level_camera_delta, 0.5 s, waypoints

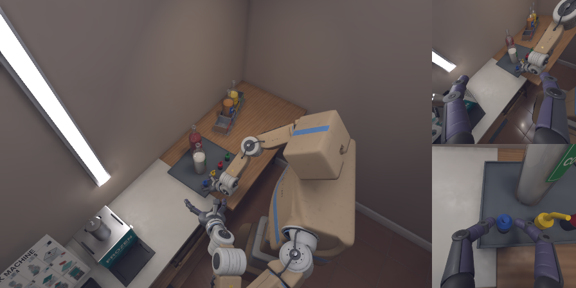R -64 1336 727, -57 67 48, 64 0 77, 34, tips 0 -24 146, 0 26 147. L -40 910 415, -23 53 81, 97 23 12, 126, tips 0 75 146, 0 -74 147. Base. Camera 1397, 0 80 61, 100 0 0

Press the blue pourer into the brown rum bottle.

R500506501500499500478t500513496i500484495 L500500500500500500500 B500500500
